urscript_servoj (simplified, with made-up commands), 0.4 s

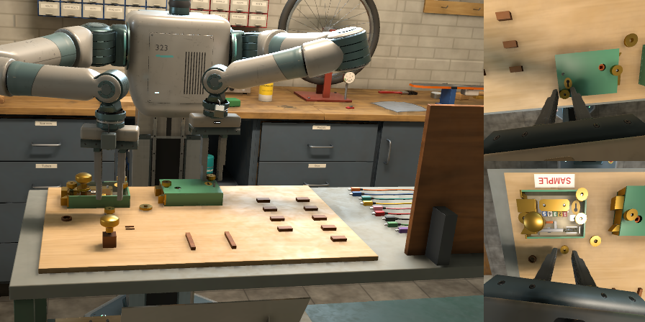R joints 84 46 -88 118 -95 90 -100, 530 -218 942, 0 0 -100, 15 99 0, 37. L joints 101 21 -108 134 -93 73 115, 392 55 943, 0 0 -100, 5 -100 0, 31. Torso joints 723. Base. Camera 2021 -291 1481, -93 24 -28, 23 97 7
right: servoj([1.4654, 0.8091, -1.5321, 2.0605, -1.6585, 1.5667, -1.7401])
right: rq_move(181)
left: servoj([1.7592, 0.3726, -1.8928, 2.3415, -1.6256, 1.2689, 1.9992])
left: rq_move(192)
set_torso([0.723])
set_base([0.000, 0.000, 0.0000])

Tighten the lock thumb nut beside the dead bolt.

right: servoj([1.4646, 0.8090, -1.5326, 2.0605, -1.6595, 1.5662, -1.7399])
left: servoj([1.7457, 0.3755, -1.8804, 2.3391, -1.6272, 1.2841, 2.6813])
left: rq_move(228)
set_base([0.000, 0.000, -0.0002])
